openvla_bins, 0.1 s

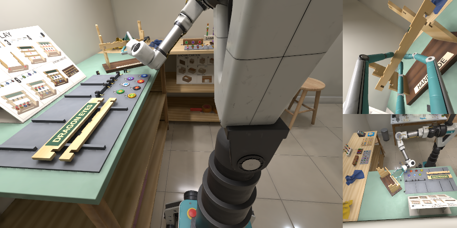R -262 -409 926, -46 -46 76, 6 84 54, 26, tips 0 -26 199, 13 10 198, -11 10 198. Base. Camera 1143, -5 -82 -58

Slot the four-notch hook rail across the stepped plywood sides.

127 130 133 128 128 128 16 128 128 128 128 128 128 128 128 128 128 128 128
